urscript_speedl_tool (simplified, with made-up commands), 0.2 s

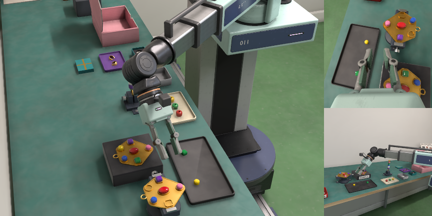R 18 775 828, 35 70 -63, -87 0 -49, 27. Camera 858, 0 61 79, 100 0 0

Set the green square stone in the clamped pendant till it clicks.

speedl(in_tool([-0.079, -0.100, -0.015, 0.14, -0.11, -0.11]), a=5)
rq_move(183)
